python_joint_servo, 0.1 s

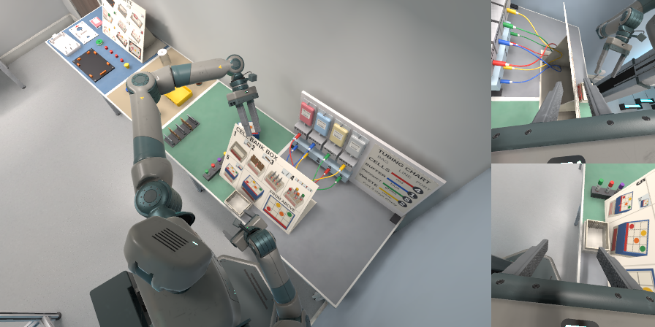R joints 21 3 -65 133 -141 97 -15, 250 183 963, -10 62 -77, 97 23 5, 104. L joints 95 78 -102 91 -38 85 -55, 483 413 1133, -17 -76 -63, -83 -23 50, 45. Torso joints 824. Camera 190 -171 2148, 17 42 -89, 85 -52 -8
right.servo_j([0.363, 0.055, -1.128, 2.324, -2.468, 1.696, -0.262])
right.gripper.move(0.104)
left.servo_j([1.660, 1.356, -1.788, 1.594, -0.666, 1.479, -0.959])
left.gripper.move(0.045)
torso.move(0.824)

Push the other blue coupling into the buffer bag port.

left.servo_j([1.646, 1.356, -1.794, 1.637, -0.686, 1.434, -0.943])
